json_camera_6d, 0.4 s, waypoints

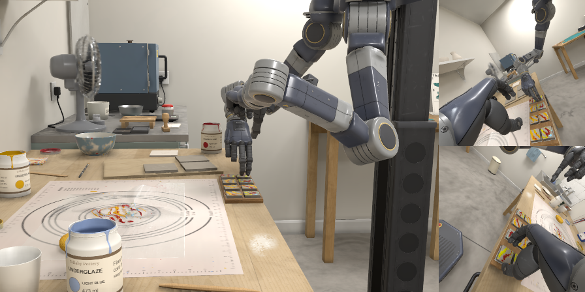R 69 64 1421, 0 99 17, 7 17 -98, 46, tips 15 17 124, 24 77 125, 6 77 125, -10 40 66, -22 39 59. L 71 -52 1148, -3 72 70, 25 68 -69, 49, tips 15 -15 124, 24 -79 125, 7 -79 125, -10 -40 66, -21 -39 60. Base. Camera 1206, 0 -99 -17
{"right": {"position": [0.069, 0.064, 1.421], "rotation": [0.998, -0.008, 0.066, 0.066, 0.166, -0.984], "gripper": 0.046, "thumb": [0.015, 0.017, 0.124], "index": [0.024, 0.077, 0.125], "middle": [0.006, 0.077, 0.125], "ring": [-0.010, 0.040, 0.066], "little": [-0.022, 0.039, 0.059]}, "left": {"position": [0.071, -0.052, 1.148], "rotation": [0.967, -0.157, 0.201, 0.254, 0.681, -0.687], "gripper": 0.049, "thumb": [0.015, -0.015, 0.124], "index": [0.024, -0.079, 0.125], "middle": [0.007, -0.079, 0.125], "ring": [-0.010, -0.040, 0.066], "little": [-0.021, -0.039, 0.060]}, "base": [0.000, 0.000, 0.000]}

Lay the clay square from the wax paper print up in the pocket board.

{"right": {"position": [0.070, 0.030, 1.416], "rotation": [0.997, -0.009, 0.075, 0.075, 0.168, -0.983], "gripper": 0.046, "thumb": [0.015, 0.017, 0.124], "index": [0.024, 0.077, 0.125], "middle": [0.006, 0.077, 0.125], "ring": [-0.010, 0.040, 0.066], "little": [-0.022, 0.039, 0.059]}, "left": {"position": [0.071, -0.052, 1.148], "rotation": [0.967, -0.157, 0.201, 0.254, 0.681, -0.687], "gripper": 0.050, "thumb": [0.015, -0.014, 0.124], "index": [0.024, -0.079, 0.125], "middle": [0.007, -0.079, 0.125], "ring": [-0.010, -0.040, 0.065], "little": [-0.021, -0.039, 0.060]}, "base": [0.000, 0.000, 0.000]}
